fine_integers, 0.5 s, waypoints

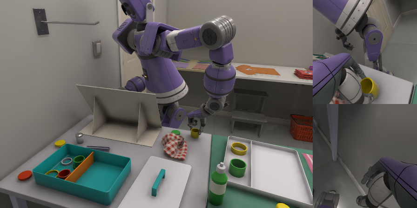R 141 -178 684, -37 15 -92, 84 -36 -40, 30, tips 15 24 124, 21 69 126, 4 69 125, -12 70 122. L -64 358 863, 0 0 -100, -20 98 0, 22, tips 15 -21 124, 15 -72 125, 7 -44 65, -10 -42 57. Base. Camera 536 1051 1388, -44 -81 -40, -88 47 2
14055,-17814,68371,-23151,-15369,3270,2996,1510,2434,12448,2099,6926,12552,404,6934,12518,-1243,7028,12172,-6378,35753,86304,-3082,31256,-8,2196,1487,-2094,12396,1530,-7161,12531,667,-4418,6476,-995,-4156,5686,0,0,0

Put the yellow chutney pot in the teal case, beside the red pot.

14150,-17818,68462,-23149,-15369,3267,3001,1506,2406,12451,2096,6896,12559,405,6785,12491,-1246,7060,12176,-2861,36970,93166,-5413,30965,-15,732,1608,-3863,12007,1723,-5482,12137,667,-4417,6281,-992,-4160,5637,-12,20,9
